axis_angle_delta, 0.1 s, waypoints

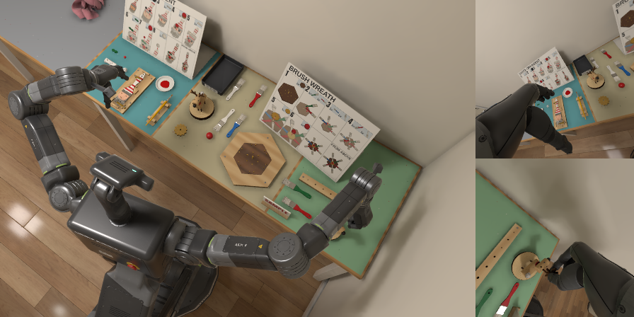R 344 -655 203, -9 40 -91, -36 -86 -35, 0, tips 15 39 125, 16 54 126, 7 44 66, -10 42 59, -21 41 53. L 417 200 371, 0 0 -100, -100 0 0, 96, tips 15 12 123, 21 -106 124, 4 -106 125, -13 -107 122, -28 -104 102. Base. Camera -53 -425 1419, 35 14 -93, 37 -93 0

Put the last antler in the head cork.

right position: -2.0 -1.8 -1.5; rotation: 0.24 0.07 -0.97 12.0; thumb: 0.0 0.7 -0.2; index: 0.1 -0.7 -0.2; middle: 0.0 0.0 0.0; ring: 0.1 -0.1 0.1; little: 0.1 -0.1 0.2
left position: 0.0 0.0 0.0; rotation: -0.18 0.90 0.40 0.1
base: 0.0 0.0 -0.1
